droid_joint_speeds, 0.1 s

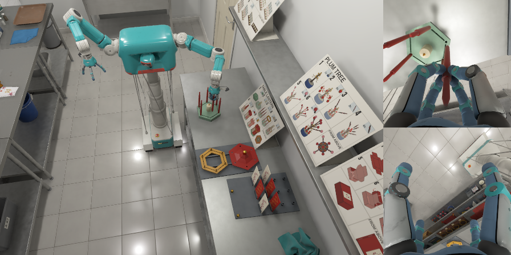R joints 12 144 0 118 -35 78 109, 293 -385 1284, 0 0 -100, 0 100 0, 126, tips 0 -73 123, 72 0 123, 0 72 123, -72 0 123. L joints 66 65 -49 75 -95 101 47, 529 428 1123, 1 -1 -100, 91 42 0, 8, tips 0 11 122, 12 0 122, 0 -10 123, -9 0 122. Torso joints 560. Base. Camera 1715 67 2451, -58 10 -81, 16 99 0

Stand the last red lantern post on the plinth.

[0.01, 0.00, -0.01, 0.01, 0.00, 0.00, 0.00, 0.00, 0.000, 0.000, 0.000, 0.000, 0.000, 0.000, 0.000, 0.000, 0.000, 0.000, 0.000, 0.000, -0.13, -0.01, -0.01, 0.08, -0.03, -0.12, 0.04, 1.00, 0.000, 0.000, 0.000, 0.000, 0.000, 0.000, 0.000, 0.000, 0.000, 0.000, 0.000, 0.000, 0.000, 0.000, 0.000, 0.00]
